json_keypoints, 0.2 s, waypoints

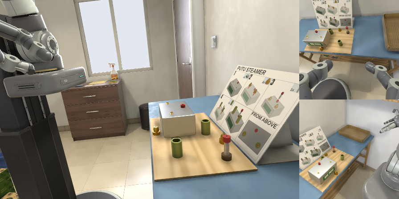R 329 -357 1189, 66 32 -68, 27 -94 -19, 74, tips 0 -49 175, 30 125 157, 0 47 178, -30 125 157. Base. Camera 612 -682 1179, -16 95 -26, 98 14 -11
{"arm": {"points": [249.8, -395.8, 1270.4, 316.1, -312.6, 1197.8, 341.5, -401.0, 1180.1], "thumb": [0.0, -49.5, 175.5], "index": [30.3, 124.6, 157.1], "middle": [0.0, 47.4, 177.8], "ring": [-30.3, 124.6, 157.1]}, "base": [0.0, 0.0, 0.000]}

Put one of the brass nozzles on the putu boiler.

{"arm": {"points": [295.9, -371.0, 1252.5, 361.0, -284.6, 1182.3, 378.4, -372.7, 1153.4], "thumb": [0.0, -49.9, 175.5], "index": [30.3, 124.6, 157.3], "middle": [0.0, 47.8, 177.8], "ring": [-30.3, 124.6, 157.3]}}
